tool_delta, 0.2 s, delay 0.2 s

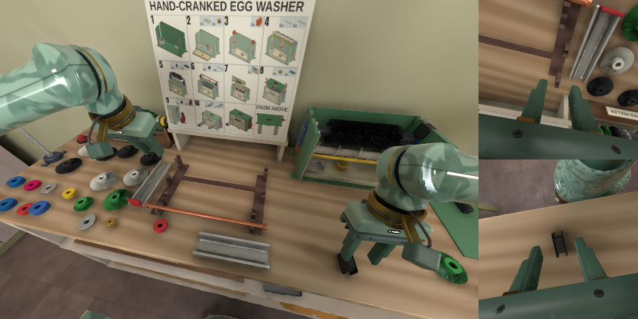R 252 376 94, -3 96 -28, -99 0 13, 45. L -230 281 315, 5 96 27, -98 0 18, 31. Base. Head 11 45. Camera 453, 0 71 71, 100 0 0

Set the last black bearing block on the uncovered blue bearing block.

R490500534500500499500 L500500500 B500500500
